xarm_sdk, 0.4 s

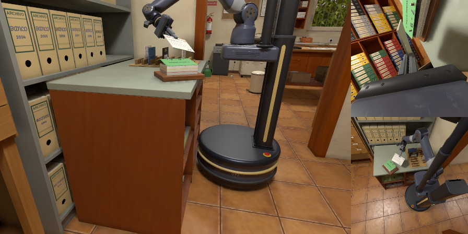R 397 344 954, -75 36 -56, 54 -17 -83, 3. Base. Camera 74 1410 968, 26 -89 -38, -96 -29 1
arm.set_servo_cartesian([397.2, 344.5, 953.5, -124.2, -4.0, 67.1])
arm.set_gripper_position(23)
base.move(0.0, 0.0, 0.0)

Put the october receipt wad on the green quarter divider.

arm.set_servo_cartesian([374.1, 416.1, 909.9, -105.7, -3.0, 56.5])
arm.set_gripper_position(0)
base.move(0.0, 0.1, 0.0)
